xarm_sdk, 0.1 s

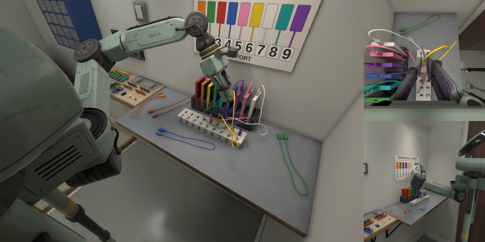R 658 -152 208, 1 -55 -83, -100 -1 -1, 12. Base. Camera 168 -330 534, 58 47 -66, 60 -80 -4
arm.set_servo_cartesian([657.7, -151.5, 208.1, -179.6, -33.6, -89.4])
arm.set_gripper_position(82)
base.move(0.0, 0.0, 0.0)

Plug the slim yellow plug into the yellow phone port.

arm.set_servo_cartesian([683.1, -105.6, 242.1, -180.1, -34.9, -89.2])
arm.set_gripper_position(18)
base.move(-0.1, 0.0, 0.0)
